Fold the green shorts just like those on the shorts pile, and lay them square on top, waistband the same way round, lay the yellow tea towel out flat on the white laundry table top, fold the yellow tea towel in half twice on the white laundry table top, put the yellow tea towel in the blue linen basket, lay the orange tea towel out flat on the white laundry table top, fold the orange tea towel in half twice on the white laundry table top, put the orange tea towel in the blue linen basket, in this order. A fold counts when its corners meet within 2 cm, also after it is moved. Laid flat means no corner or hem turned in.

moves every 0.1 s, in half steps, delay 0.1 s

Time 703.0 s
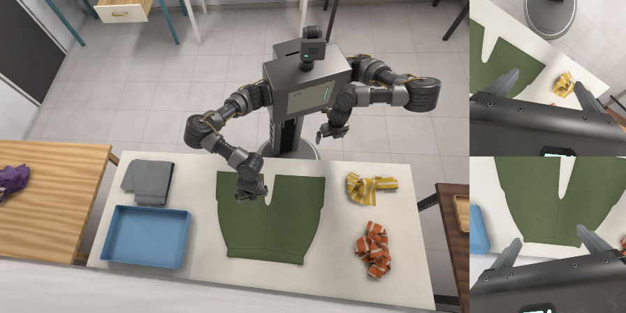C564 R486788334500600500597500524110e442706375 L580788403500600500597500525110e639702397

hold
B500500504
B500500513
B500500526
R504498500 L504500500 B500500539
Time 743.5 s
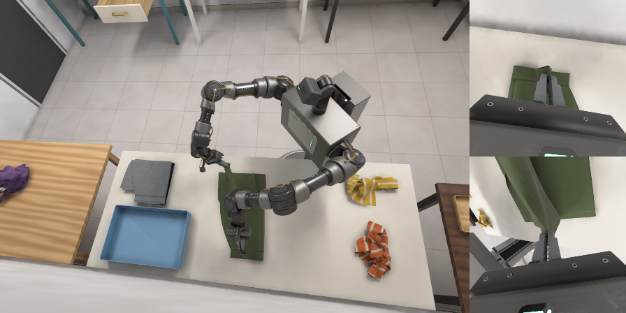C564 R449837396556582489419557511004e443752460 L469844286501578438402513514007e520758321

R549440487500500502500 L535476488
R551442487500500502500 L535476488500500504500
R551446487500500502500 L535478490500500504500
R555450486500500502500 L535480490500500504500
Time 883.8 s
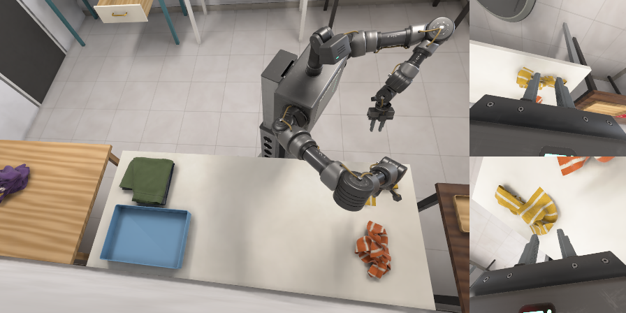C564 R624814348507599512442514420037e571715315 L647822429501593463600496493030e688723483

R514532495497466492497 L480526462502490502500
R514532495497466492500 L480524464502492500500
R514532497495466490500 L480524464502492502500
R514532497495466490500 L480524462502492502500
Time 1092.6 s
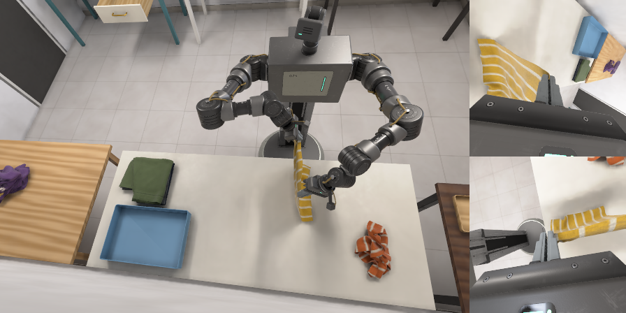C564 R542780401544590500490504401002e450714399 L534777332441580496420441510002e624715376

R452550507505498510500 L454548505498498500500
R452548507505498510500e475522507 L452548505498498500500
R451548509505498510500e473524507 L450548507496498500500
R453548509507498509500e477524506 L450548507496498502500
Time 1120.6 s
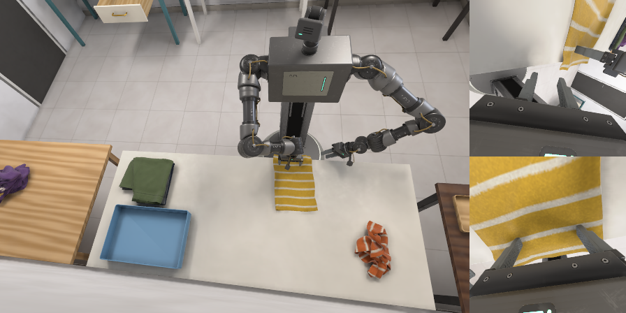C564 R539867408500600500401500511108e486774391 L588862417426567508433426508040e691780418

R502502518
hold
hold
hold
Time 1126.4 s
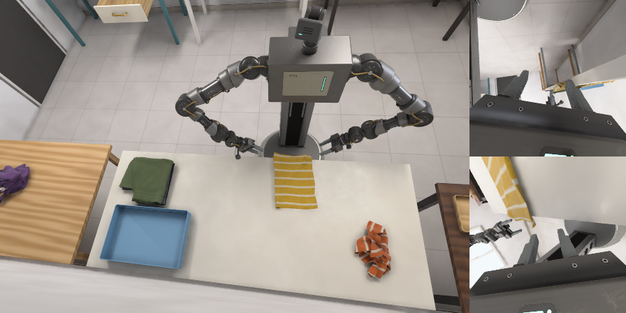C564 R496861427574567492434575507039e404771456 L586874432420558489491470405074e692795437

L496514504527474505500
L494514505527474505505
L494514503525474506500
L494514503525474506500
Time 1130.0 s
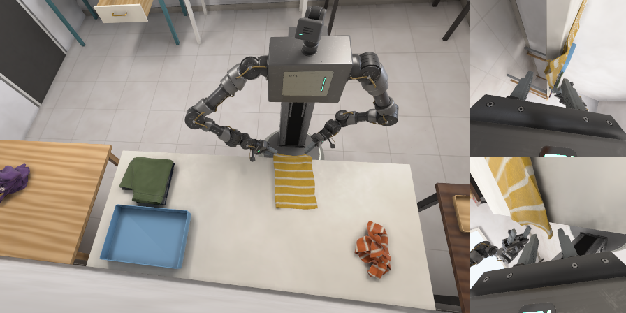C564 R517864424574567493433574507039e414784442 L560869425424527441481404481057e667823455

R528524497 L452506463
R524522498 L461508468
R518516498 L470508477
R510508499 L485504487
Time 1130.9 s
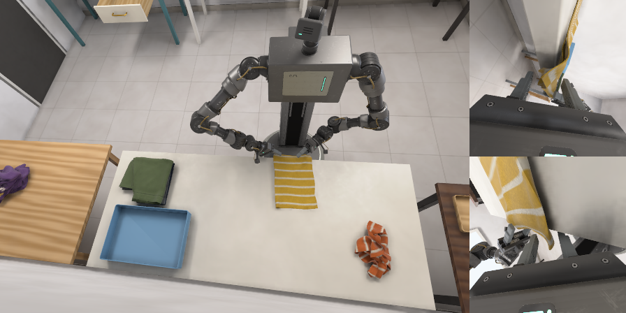C564 R522869423574567493433574507039e419789440 L551870418424526440479403484057e659826451

R498500500
hold
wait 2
R500500500500500500494
hold
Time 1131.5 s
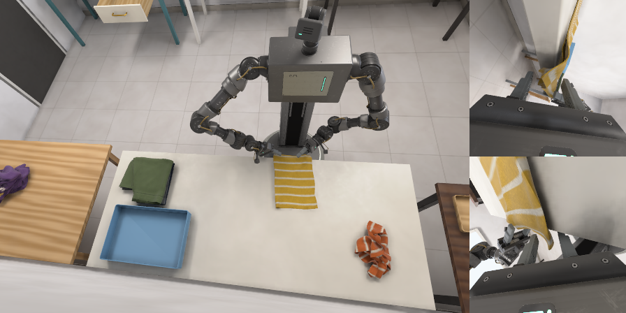C564 R522869423574567492433574507039e419789440 L551870418424526440480403484057e659826451

R500500502500500500494
R500500502500500500494
R500500500500500500494
R500500500500500500494
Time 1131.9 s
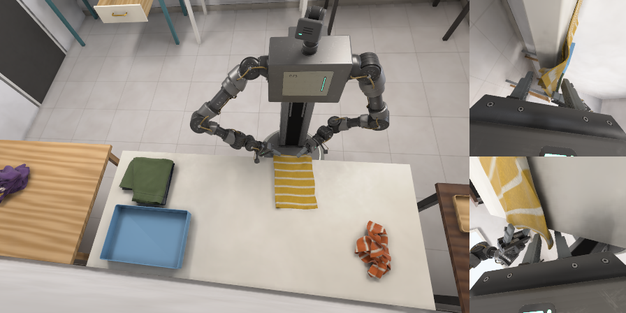C564 R522869423574567492433574507025e419789440 L551870418424526440480403484057e659826451

R500500500500500500494
R500500500500500500494
R500500500500500500494
R500500500500500500495
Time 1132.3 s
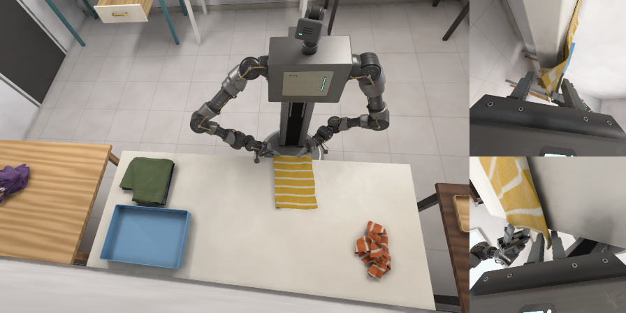C564 R522869423574567493433574507015e419789440 L551870418424526440480403484057e659826451

R500500500500500500496
R500500500500500500497
R500500500500500500497
hold
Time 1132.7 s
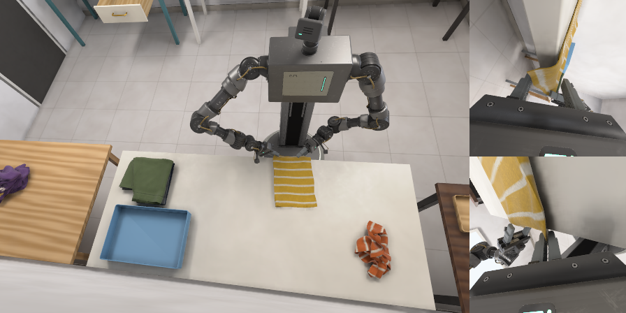C564 R522869423574567493433574507003e419789440 L551870418424526440480403484057e659826451

R500502500500500500497
hold
R500502498
R500500498500500500504
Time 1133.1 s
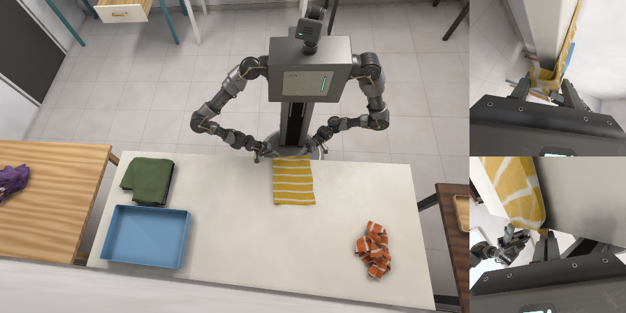C564 R522869423574567493433574507003e419789440 L551870418424526440480403484057e659826451

R500498498
hold
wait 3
R500500500 L509500507
R500500502500500496500 L518502516
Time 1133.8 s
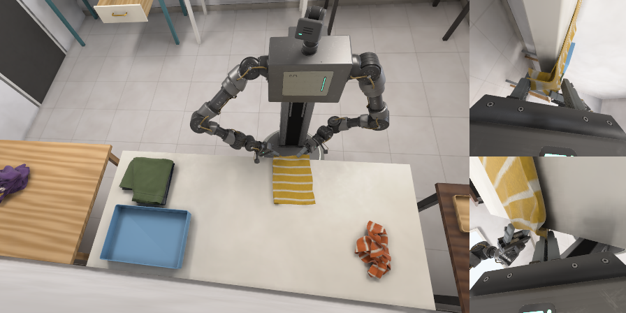C564 R522869423574567493433574507003e419789440 L551870418424526440480403484057e660826452

R500498504499502492500 L529504529
R501494506499502490500 L532504539
R503490510499500486500 L523502546
R503488514498500480500 L507498546500500500496
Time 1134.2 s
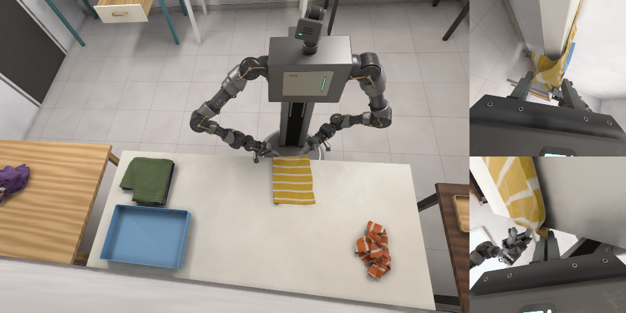C564 R522868424577563492438578507003e418789443 L557871424424526440479403484057e664825457

R501488514498500478500 L479492536e485510516
R499488514498500480500 L458488522500500502494
R501488512498500482500 L445488510
R501490510498500482500 L446494503
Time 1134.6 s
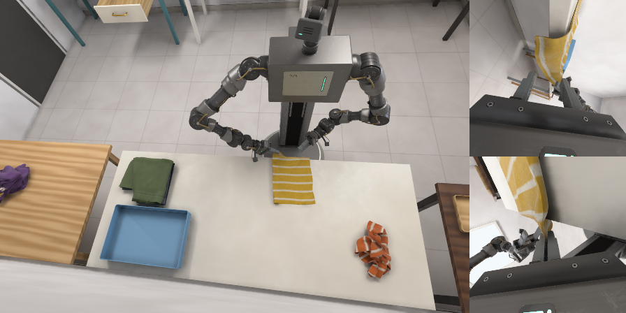C564 R523866427586551491449586505003e416791448 L552869431424525440480403484051e659828460

R501492506499500486500 L455496496
R500494504499500490500 L469498495
L483498496
R500498502
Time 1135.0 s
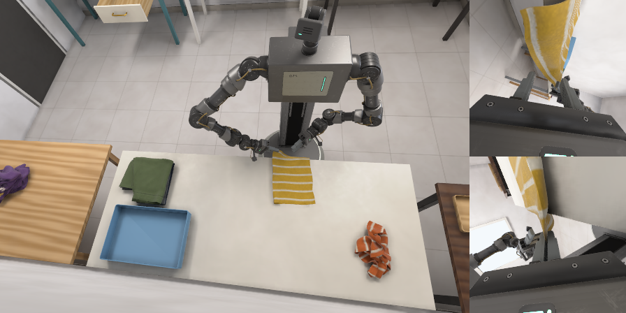C564 R523864428590543491457590504003e416791450 L543868430424525440480403484051e653830460

hold
hold
hold
hold
L490502499
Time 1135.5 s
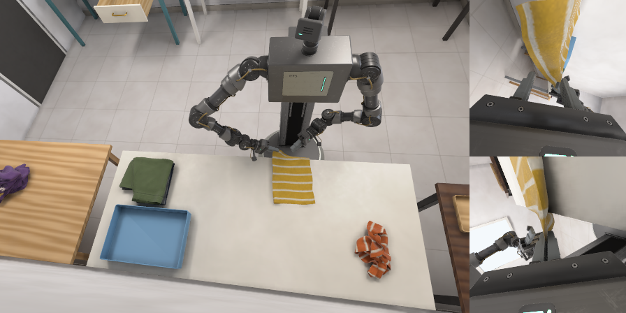C564 R523864429590543491458590505003e416791450 L543868430424525440480403484051e653830460

L476504496500500498500
L461504492
L454504484
L453504475
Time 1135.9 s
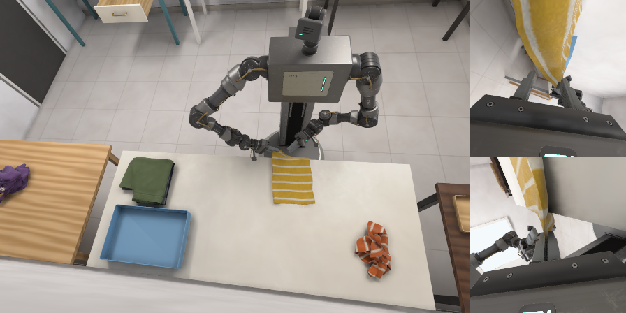C564 R523864429590543491457590504003e416791450 L536869429424526440479403484051e646832459

L459502468e461506474
L469500469
L480500476
L491500487
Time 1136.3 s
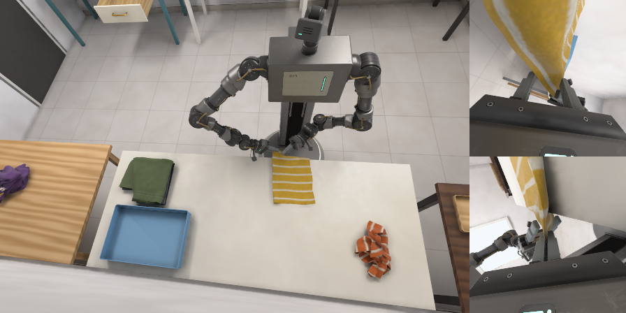C564 R523864428590543491458590505003e416791450 L529870422424526440479403484051e640833455

hold
L500500502500500500497
L500500502500500500496
L500500500500500500509
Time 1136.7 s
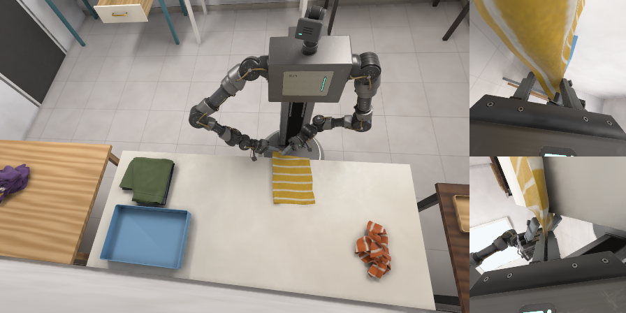C564 R523864429590543491458590504003e416791450 L529870422424526440479403484050e640833455

hold
hold
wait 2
L500494500500500500480
L500488500500500500462
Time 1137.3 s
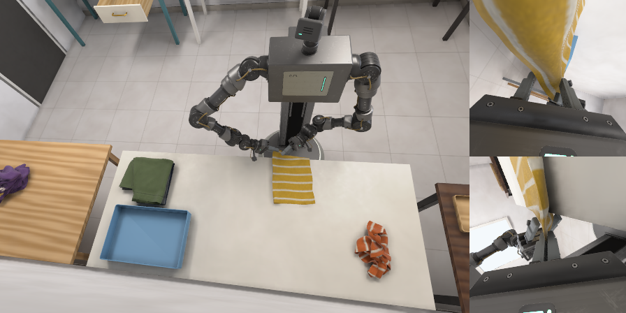C564 R523864429590543491458590505003e416791450 L529869422424526440479403484050e640833454

L500484500
L500486500
hold
hold
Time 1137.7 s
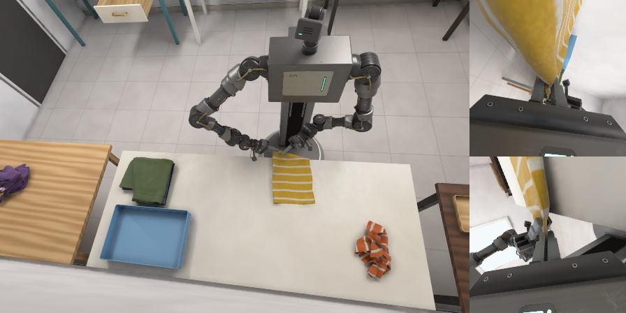C564 R523864429590543491457590505003e416791450 L529867422424526440479403484014e640833454

hold
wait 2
L508498499
L516498498
L526500497
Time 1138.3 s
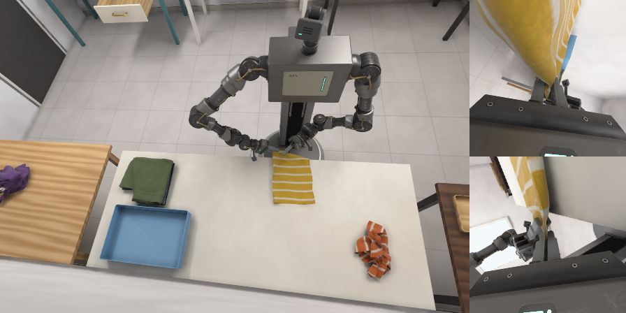C564 R523864429590543491458590504003e416791450 L530866422424526440479403484014e642833454

L532500497
L536500496
R496500500500502500500 L538500494
L538500494
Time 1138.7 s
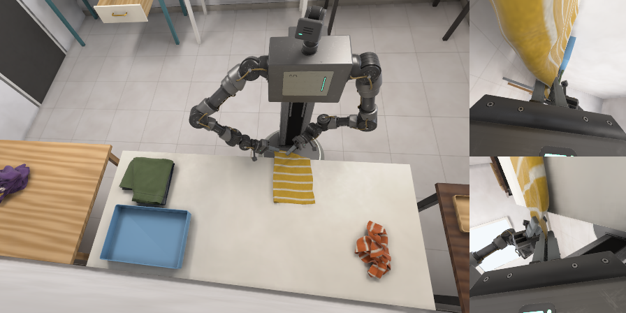C564 R523864428590542491458591505003e416791450 L537866421424526440479403484012e648831453

R498500500 L534498495
L520500498
hold
L500500500
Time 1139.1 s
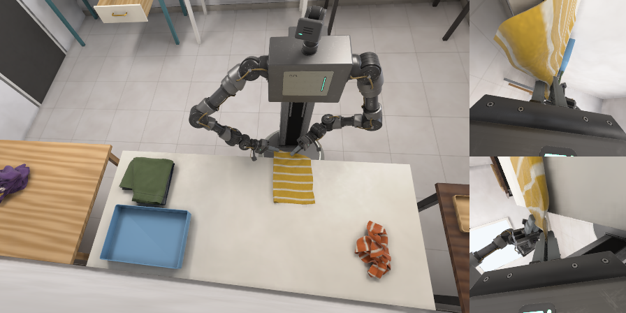C564 R523864428590542490458591505003e416791450 L541866420424526440479403484012e652830453

hold
hold
hold
L504496516500500500507
L507492533500500500516
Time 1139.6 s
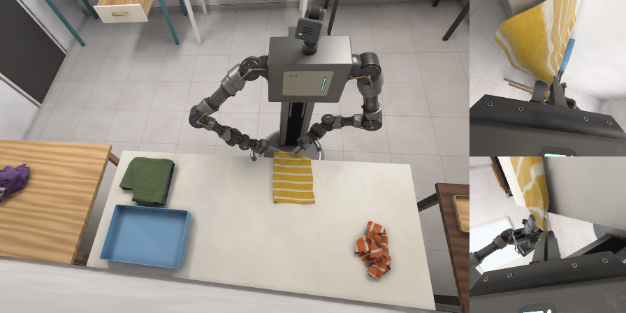C564 R523864428590542490458591505003e416791450 L541866421424526440479403484012e652830454

L519490552
L530488561500500500509
L546488558
L555488543500502500500
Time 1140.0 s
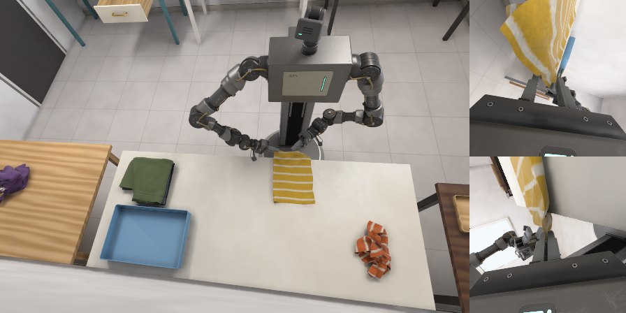C564 R523864429590542490458591505003e416791450 L546864432424527440479404484035e658828462

L552484519503512494500
L542478496507524487503e568456437
L536474478508530483500
L533470471508530481500
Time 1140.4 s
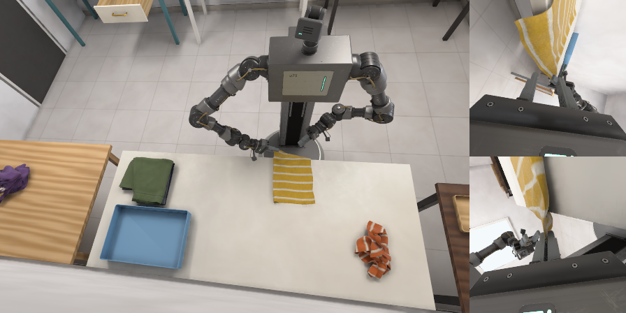C564 R523864429590542490458591505003e416791450 L556860435420533450471406483038e671820453

L531470467508530481500
L525472465508530483500
L516478462510530483500
L508486459510530481503
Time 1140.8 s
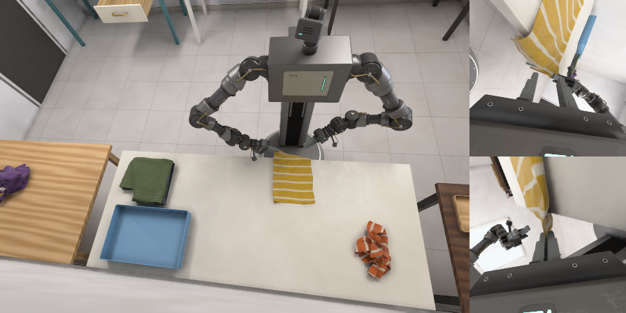C564 R523864429590542490458591505003e416791450 L562854428417546470456411486038e681805433

L501496452506532481500
L494502442502532484500
L489506433502532484500e465434391
L489510433502530484500e456438398
